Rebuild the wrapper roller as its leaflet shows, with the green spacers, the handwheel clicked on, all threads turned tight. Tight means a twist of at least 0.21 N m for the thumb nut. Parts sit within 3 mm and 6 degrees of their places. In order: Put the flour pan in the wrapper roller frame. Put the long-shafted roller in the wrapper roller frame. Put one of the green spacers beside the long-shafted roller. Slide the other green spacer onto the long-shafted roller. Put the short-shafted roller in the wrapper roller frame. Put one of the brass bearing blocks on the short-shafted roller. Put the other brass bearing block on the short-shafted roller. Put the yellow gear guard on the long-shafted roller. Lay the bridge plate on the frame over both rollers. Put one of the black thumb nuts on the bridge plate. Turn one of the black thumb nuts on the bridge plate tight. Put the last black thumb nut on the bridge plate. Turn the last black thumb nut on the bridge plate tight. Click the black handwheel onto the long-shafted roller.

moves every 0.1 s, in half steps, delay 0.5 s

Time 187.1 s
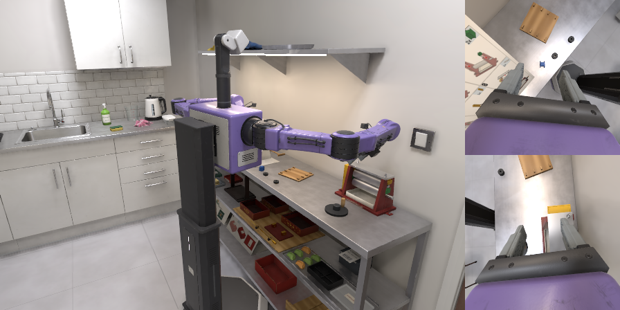C519 R637624577467580550583500555070e595579492 L531618677549582470448500414072e420578689

R358506575482480484500
R361520575483480483500
R366540572484480481500
R374566566484480481500
R385590559486482480500
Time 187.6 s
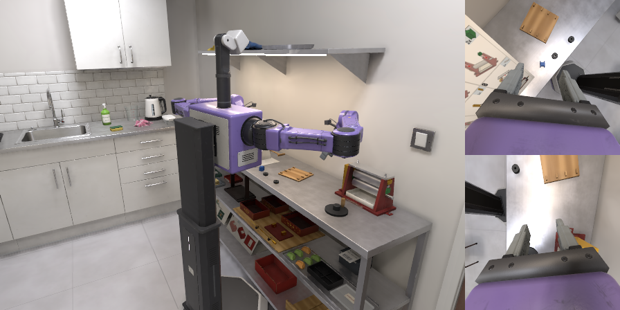C519 R609625592473591531574500567054e596577495 L531618677549582470448500414072e420578689

R395606554484484478500
R402616552484484478500e507532638
R406616551486486480500
R411614548486486480500
R424600542489488482500
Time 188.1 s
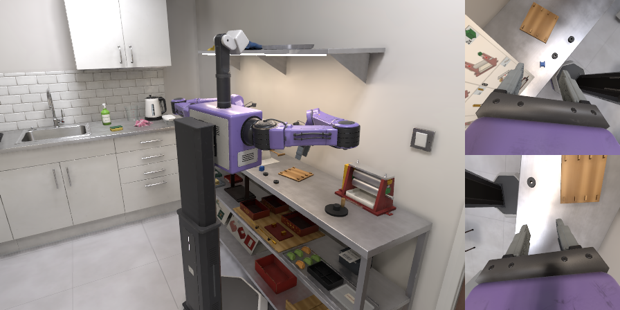C519 R582632607481597516564500577054e603575512 L531618677549582470448500414072e420578689

R440580533492490485500
R460554521495494490500
R480530511
R490514505500498497500
hold
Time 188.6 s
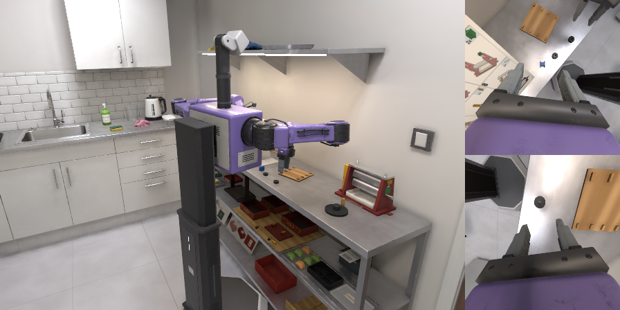C519 R563655617494600503556501583054e604581540 L531618677549582470448500414072e420579689

hold
hold
R502514501
R503528503
R504538501
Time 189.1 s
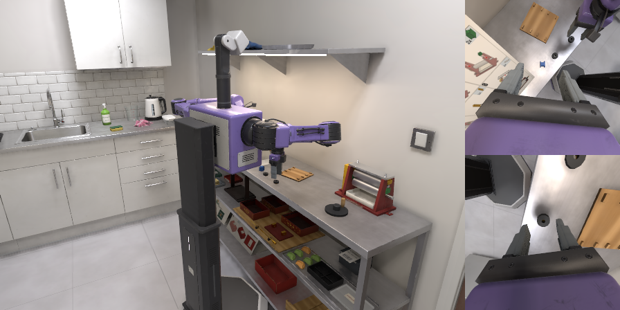C519 R557663621500600500553500585054e601585553 L531618677549582470448500414072e420579689

R503542503
R500540500
R500536500
R500524500
hold
hold
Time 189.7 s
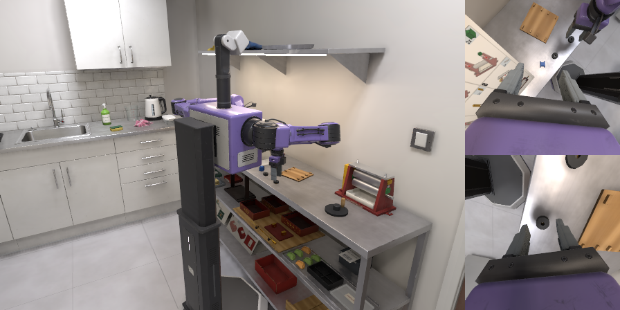C519 R557667621500600500553500585054e600586554 L531618677549582470448500414072e420579689

hold
R501500498500502500460
R501500498500502500460
R501500498500500500460
R500500500500500500490
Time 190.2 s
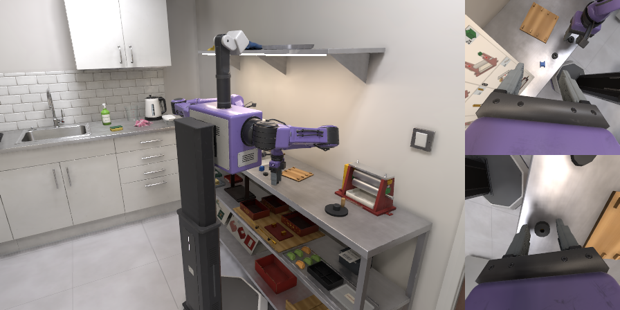C519 R557673621500600500553500585054e600590555 L531618677549582470448500414072e420579689

R500496500500500500490
R500484500500500500490
R500468500
R500460500
R498458499
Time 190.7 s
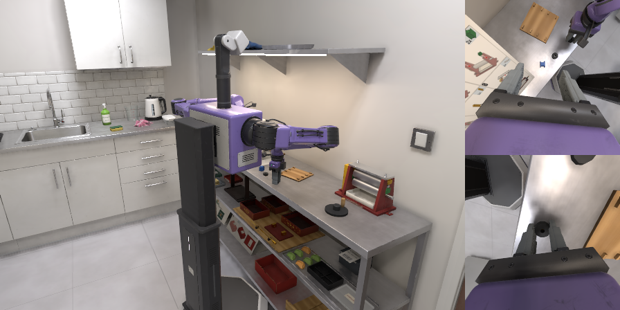C519 R557673621500600500553500585029e600590555 L531618677549582470448500414072e420579689

R498468499e504490493
hold
hold
R500498500
hold
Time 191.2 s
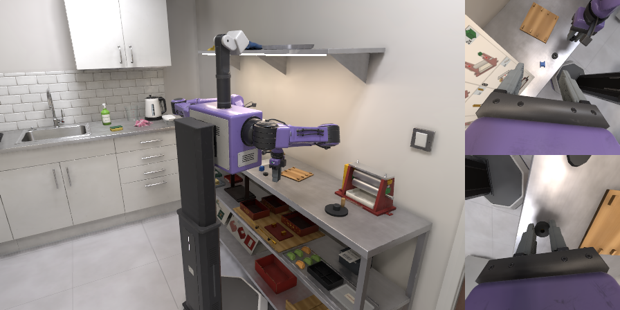C519 R557669621500600500553500585029e600588554 L531618677549582470448500414072e420579689

hold
E492500
E469500
R500500500 E442500
E425500
E430500
hold
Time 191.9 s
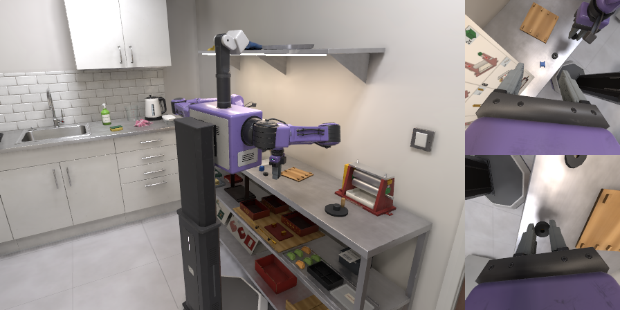C519 R557666621500600500553500585029e601586553 L531618677549582470448500414072e420578689

hold
hold
hold
hold
hold
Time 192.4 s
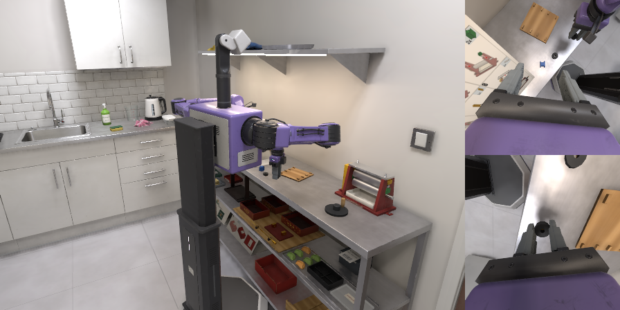C519 R557666621500600500553500585029e601586554 L531618677549582470448500414072e420578689

hold
R512482492
R526462482
R544432468
R560410454
R572392446
R579380440
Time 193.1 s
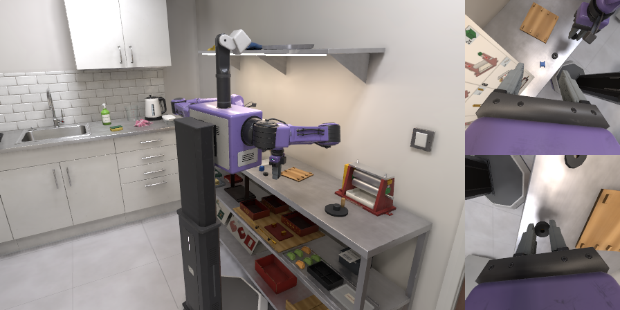C519 R557666621500600500553500585029e601586554 L531618677549582470448500414072e420578689

R581374439
R584372438
R587376435
R593382431
R602400423e481474394
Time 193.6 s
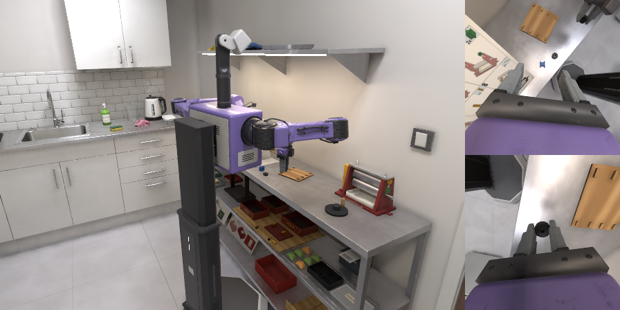C519 R567651614500600501553499585029e604578542 L531618677549582470448500414072e420578689

R611420416
R622450410
R628472406
R631488402
R634496401
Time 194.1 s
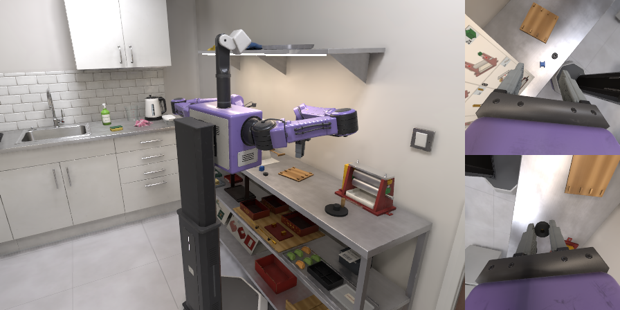C519 R585626601500600501553499585029e603566521 L531618677549582470448500414072e420579689

R635500399
R635504399
R635508399
R635514399
R635520399
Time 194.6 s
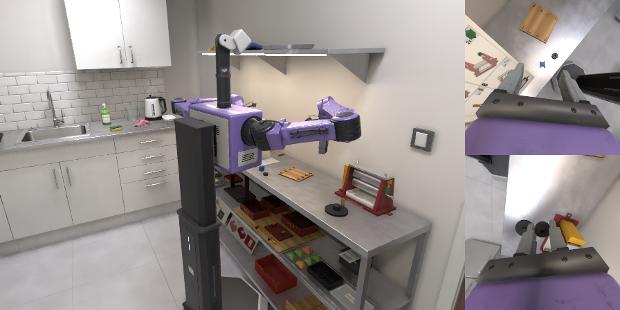C519 R609618583500600501553500585029e598565501 L531618677549582470448500414072e420578689

R635522399
R628522406
R619522413
R596520428
R575516443e510508514
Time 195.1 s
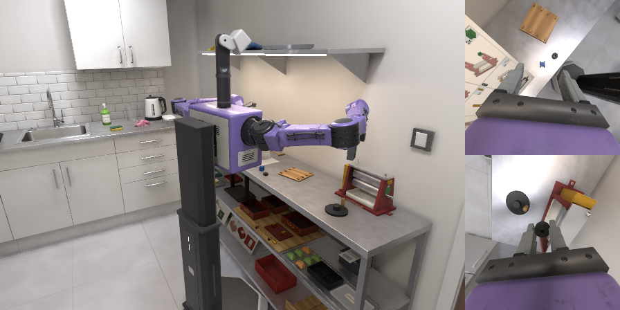C519 R635619564499600501553500585029e593569491 L531618677549582470448500414072e420578689

R546510464
R524504481
hold
hold
hold
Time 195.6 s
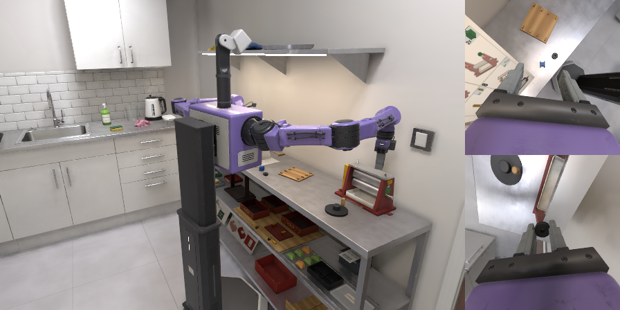C519 R657623547499600500553500585029e594569492 L531618677549582470448500414072e420578689

hold
R501510498
R501518498
R500524500
R500522500
R500524500
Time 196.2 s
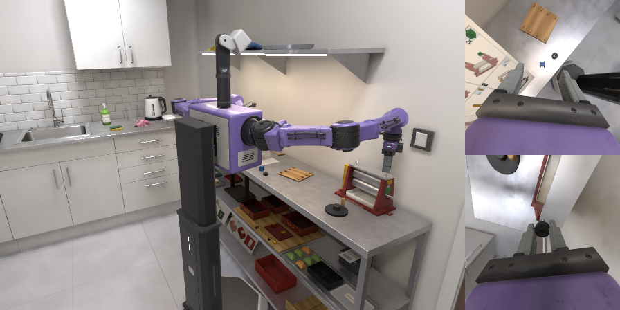C519 R662624544500600500553500585029e595570493 L531618677549582470448500414072e420578689

R500522500502500501500
R500516500
hold
hold
hold
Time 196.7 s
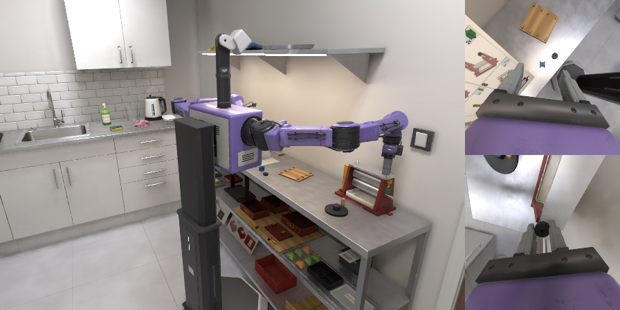C519 R662628544500600500553500585029e595571493 L531618677549582470448500414072e420578689

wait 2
R500502500500528500500
R501500498500558500500
R501500498500594500500
R501500498500620500500
R501500498500636500500
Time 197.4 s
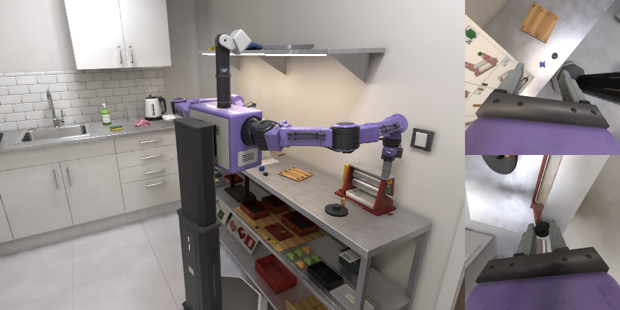C519 R662630544500600500553500585028e595572493 L531618677549582470448500414072e420578689

R501500498500638500500
R501500498500616500500
R501500498500588500511
R501500498500548500500
R501500498500510500500
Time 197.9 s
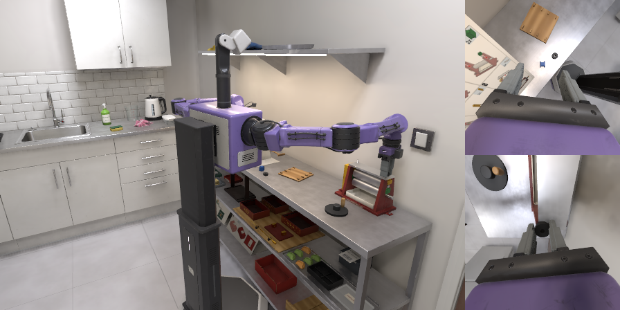C519 R662630544500600500583500556028e595572493 L531618677549582470448500414072e420578689

R500500500500456500500
R499500502500410500500
R499498502498374499500
R500498500498360499497
R500500500500360500500
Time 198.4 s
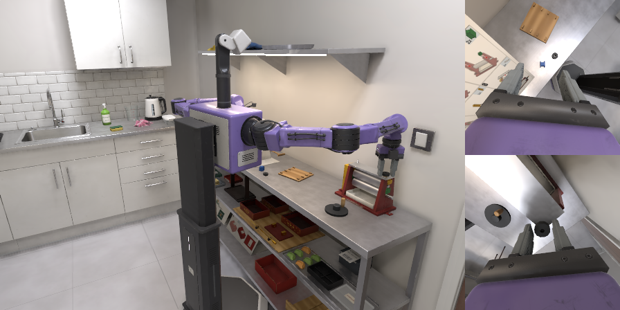C519 R662630543500600500599500486039e595572493 L531618677549582470448500414072e420578689

R498500499500374500495
R493500497500410500500
R490500494
R506500483e498506495
R526500478e507508509
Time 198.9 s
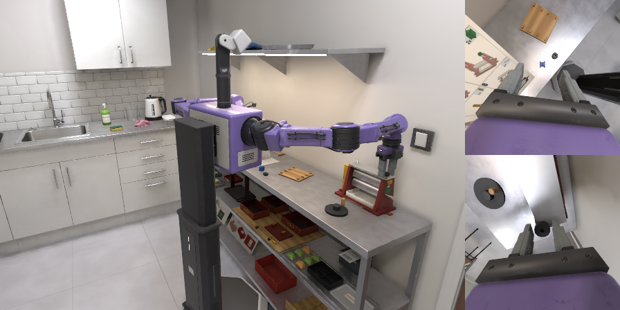C519 R662630543500600500591500541038e595572493 L531618677549582470448500414072e420578689

R536500484e513502522
R529500498 L501498496
R501500520
R471500536
R452500535
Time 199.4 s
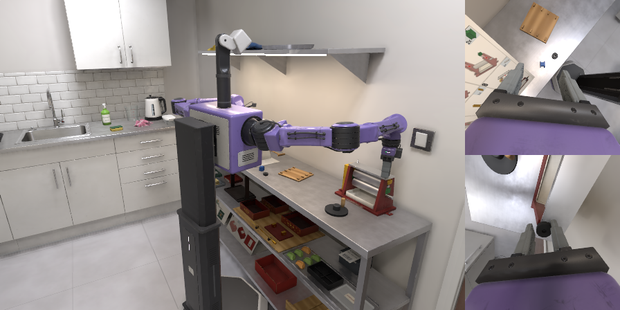C519 R661630543500600500554500584034e594571492 L531618677549582470448500414072e420578689

R448500523 L497502503
R468500501
R494500476
R528500461
R548500463
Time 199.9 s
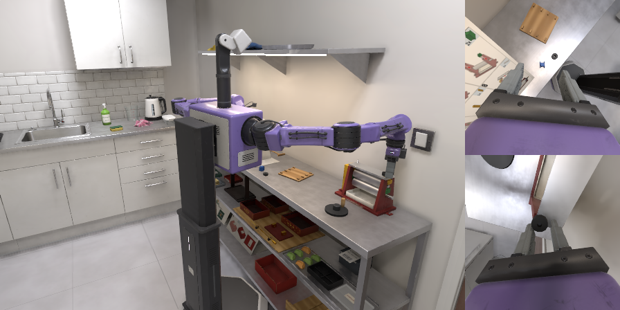C519 R664630543500600500553500585034e596571495 L531618676549582470448500414072e420578689

R550502476 L501498498
R534502496 L501498496
R504500519
R474500535
R452498535 L499500502
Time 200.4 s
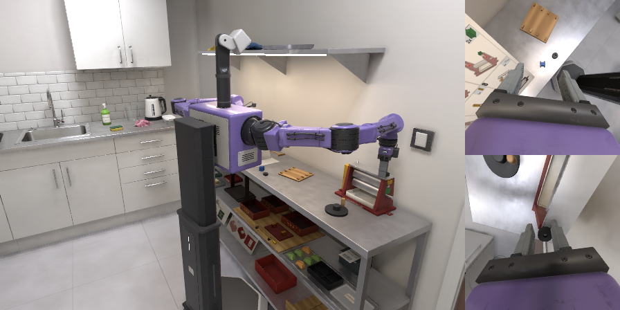C519 R660630544500600500553500585035e594572491 L530618677549582470448500414072e420578689

R448498525 L497500503
R467498502
R494500476
R527502463
R548502463
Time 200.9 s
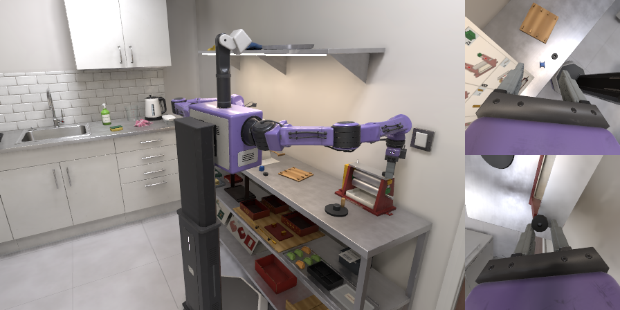C519 R664630543500600500553500585034e596571495 L531618677549582470448500414072e420578689

R550502476
R534502494 L501498496
R503500520
R473500537
R452498535
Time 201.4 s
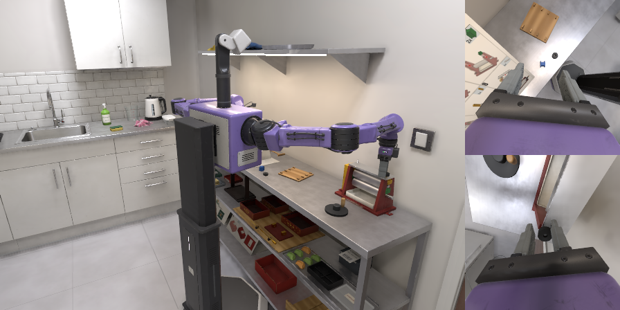C519 R660630544500600500553500585035e594572491 L530618677549582470448500414072e420578689

R448498525
R479498505
R510500485
R523502479
R518502486 L501500498
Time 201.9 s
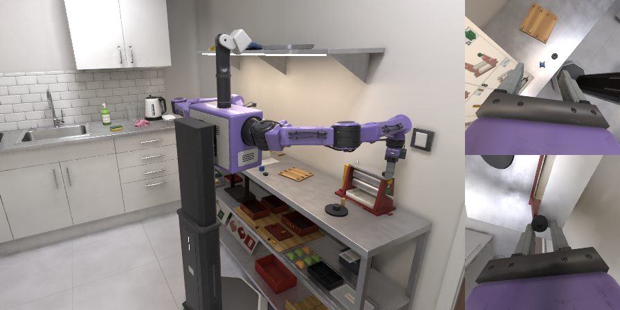C519 R664631543500600500554500584035e596571495 L531618677549582470448500414072e420578689

hold
hold
R500498500
hold
R499500497
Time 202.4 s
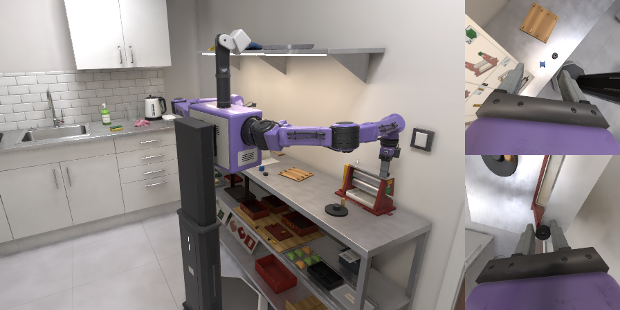C519 R661630544500600500553500585033e595571493 L531618677549582470448500414072e420578689

R493500495
R490500494
R506500485
R526500478
R534500485
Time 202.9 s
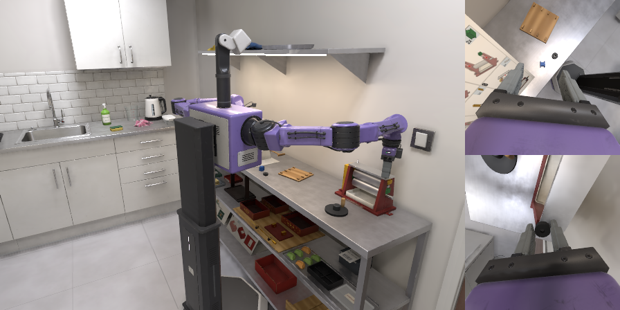C519 R662630544500600500553500585033e595571493 L531618677549582470448500414072e420578689

R529500498
R502502518
R474500535
R452498535
R448498525
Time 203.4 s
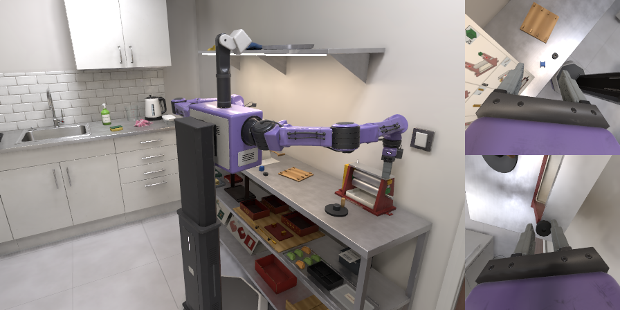C519 R662630543500600500553500585034e595571493 L531618677549582470448500414072e420578689

R467498502
R494500476
R528500461
R548502463
R550502476
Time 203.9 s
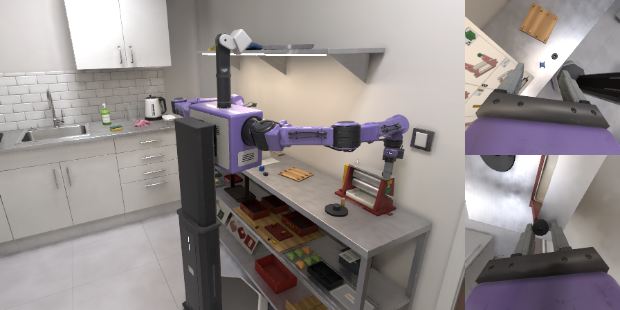C519 R662631544500600500554500584034e595571494 L531618677549582470448500414072e420578689

R534502496 L500498496
R504500519e511504517
R474500535
R452498535
R448498525
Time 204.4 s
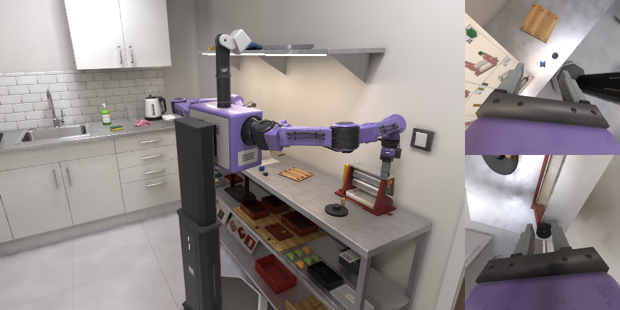C519 R662631543500600500553500585034e594571492 L531618678549582470449500414072e420578689

R467498502
R494500476
R527500463
R548502463
R550502476
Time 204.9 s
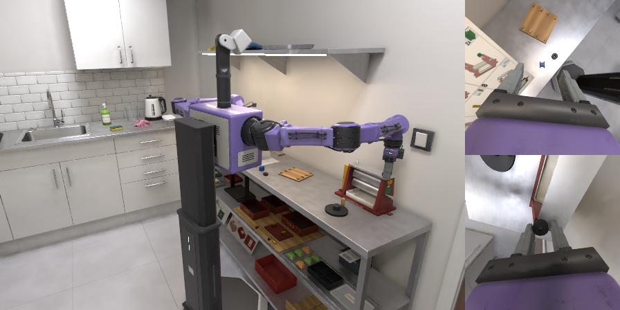C519 R662631544500600500554500584034e595571494 L531618676549582470448500414072e420578689

R534502494
R504500519
R474500535 L500500500
R452498535
R448498525
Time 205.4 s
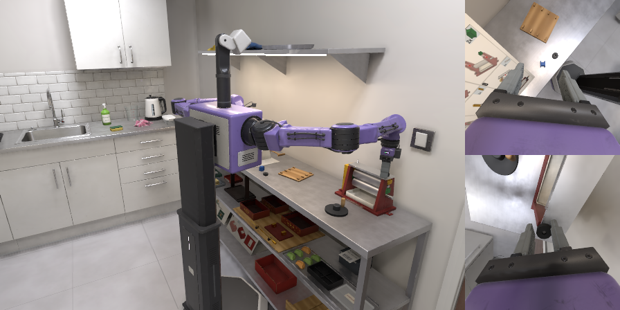C519 R662631543500600500553500585034e594572492 L531618677549582470449500414072e420578689

R467498502
R496500477 L499500502
R528502461
R548502463
R550502476
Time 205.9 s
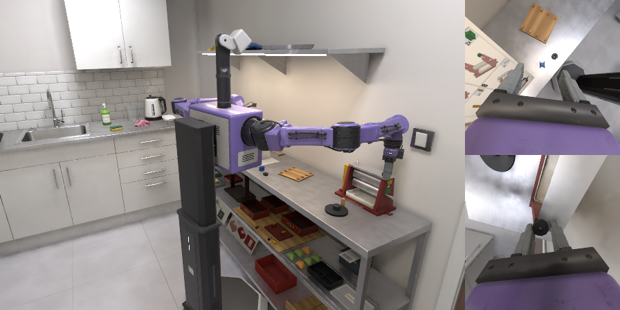C519 R662631544500600500554500584034e595571494 L531618677549582470448500414072e420578689

R534502496
R504502519
R473500537
R452498535
R448498525
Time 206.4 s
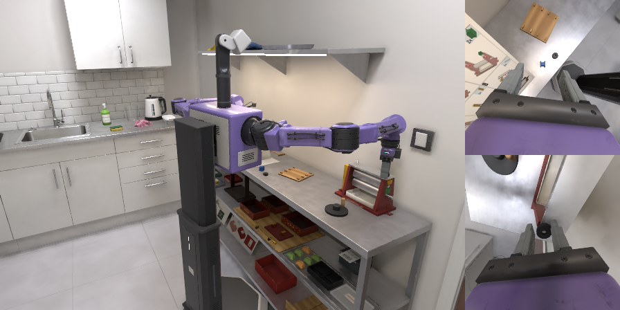C519 R662631543500600500553500585034e594572492 L531618677549582470449500414072e420578689

R467498502
R494500476
R528502461
R550500464
R550502476
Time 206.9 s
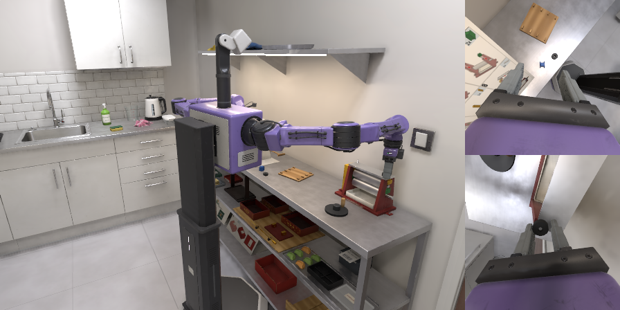C519 R662631544500600500554500584034e595571494 L531618677549582470448500414072e420578689

R534502494
R503500508
R476498517
R473498515
R479498509 L497500501
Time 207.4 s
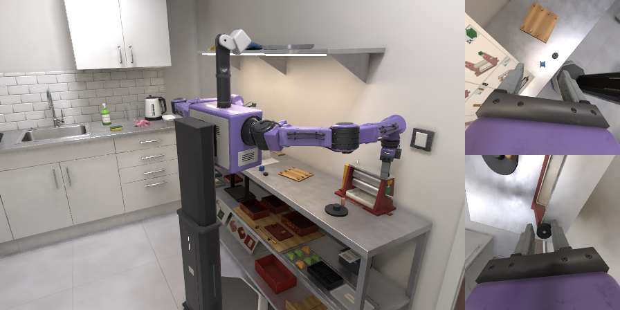C519 R662631543500600500553500585034e594572492 L531618677549582470449500414072e420578689

R492500503
hold
hold
hold
R490498498
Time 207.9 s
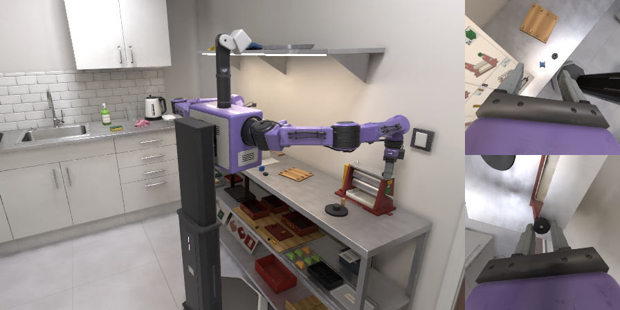C519 R663631543500600500553500585033e595571493 L531618677549582470448500414072e420578689

R488498493
R505498482
R528500477
R535500486
R529500498
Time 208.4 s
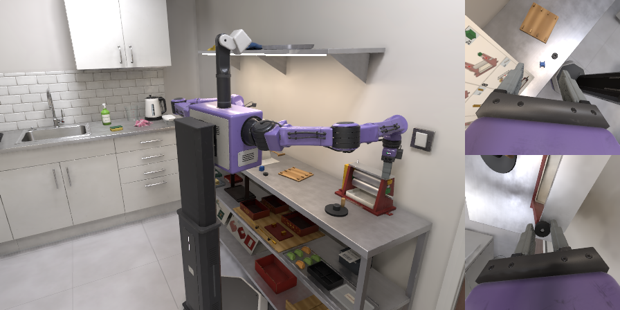C519 R662631543500600500553500585033e595571493 L531618677549582470448500414072e420578689

R501500520 L501498496
R472500534
R453500533
R448500525
R467500502 L499502504
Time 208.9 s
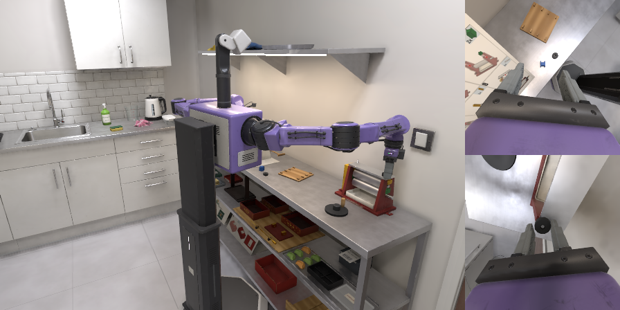C519 R664631542500600500553500585033e595571494 L530618677549582470448500414072e420578689

R496500477
R528500461
R548502463
R549502478e515502527
R534502496 L500498496
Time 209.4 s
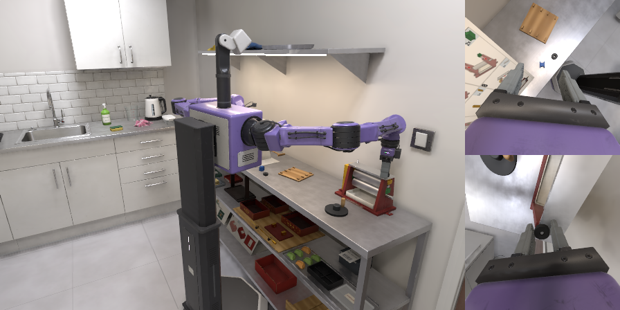C519 R660631545500600500553500585033e595571493 L531618676549582470448500414072e420578689

R503500520
R473498537
R452500535
R448498525
R467498502
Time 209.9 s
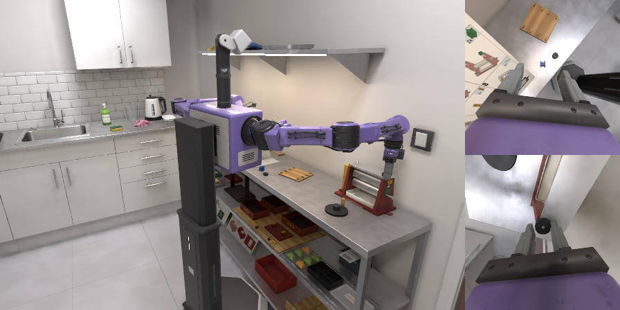C519 R663631542500600500553500585034e595571493 L531618677549582470449500414072e420578689

R493500478
R527502463 L500500500
R548502463
R549502478
R534502496
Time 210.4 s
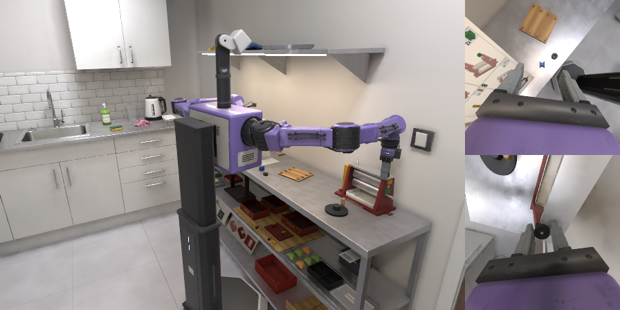C519 R660631545500600500553500584033e595572493 L531618677549582470448500414072e420579689

R504500519 L501498496
R474498535 L500500500
R452498535
R448498525 L497500503
R468498501
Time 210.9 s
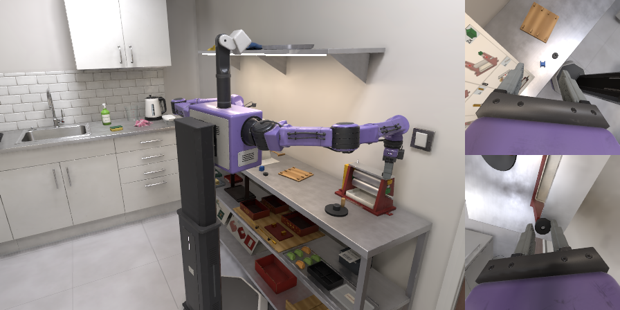C519 R664631542500600500553500585033e595572493 L531618677549582470448500414072e420579689

R494500476
R528502461
R550502464
R551502474 L501500496
R534502496 L502498494
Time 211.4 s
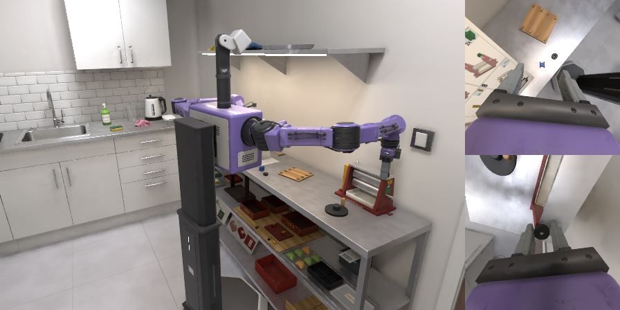C519 R660631545500600500553500585033e595571493 L531618677549582470448500414072e420579689

R504500519
R473500537
R452498535
R448498525 L497500503
R468498501
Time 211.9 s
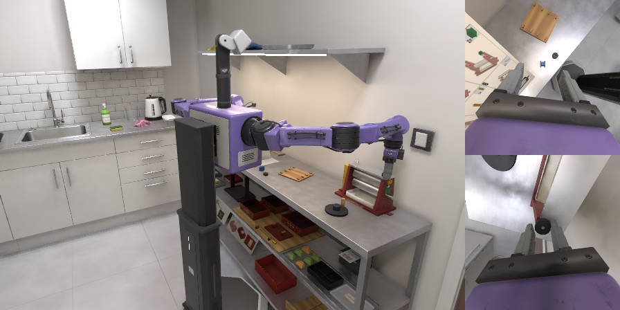C519 R664631542500600500553500585034e595571493 L530618677549582470449500414072e420579689

R496500477
R527500463
R548500463
R550502476
R534502494 L501500496
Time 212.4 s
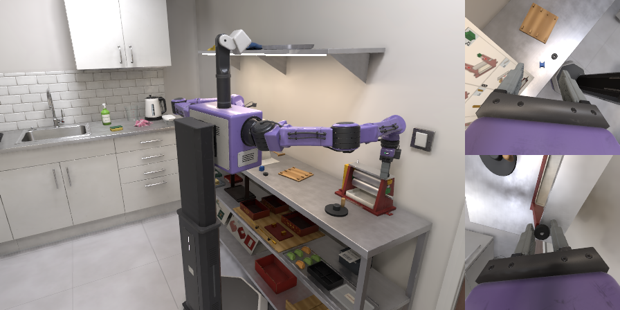C519 R660631545500600500554500584033e595571493 L531618676549582470448500414072e420579689

R503500508
R477500515
R473500515
L497500501
hold
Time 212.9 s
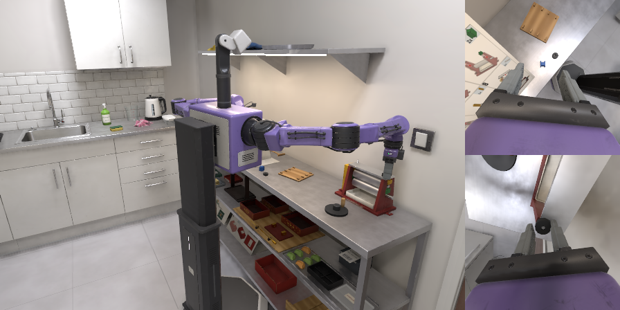C519 R664631542500600500553500585033e595571493 L531618677549582470448500414072e420579689

R497500501
hold
hold
R500498500500500500467
hold
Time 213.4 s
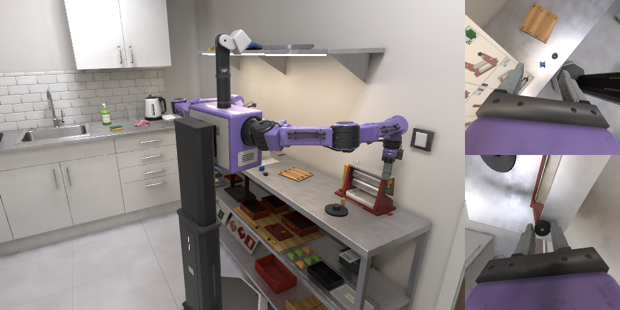C519 R662631543500600500554500584033e595571493 L531618677549582470448500414072e420579689

hold
hold
hold
hold
R500500500500510500500
